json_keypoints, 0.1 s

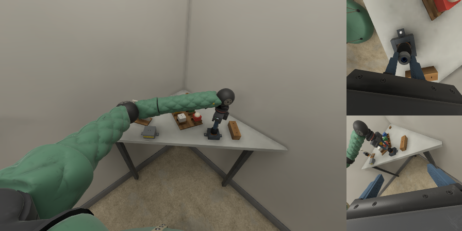R 419 -552 1107, 65 56 -51, 36 -82 -44, 110. L 712 -139 950, 0 0 -100, 94 -34 0, 29. Base. Camera 141 11 1528, 72 15 -68, 20 -98 0
{"right": {"points": [340.5, -619.6, 1168.8, 395.0, -499.0, 1135.6, 442.2, -606.0, 1078.9]}, "left": {"points": [711.9, -139.3, 1070.4, 735.2, -147.7, 950.4, 689.0, -131.1, 950.4]}, "base": [0.0, 0.0, 0.000]}

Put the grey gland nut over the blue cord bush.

{"right": {"points": [340.5, -619.6, 1169.0, 395.1, -499.0, 1135.7, 442.2, -606.0, 1078.9]}, "left": {"points": [711.9, -139.4, 1067.8, 731.4, -146.6, 947.8, 692.6, -132.7, 947.8]}}
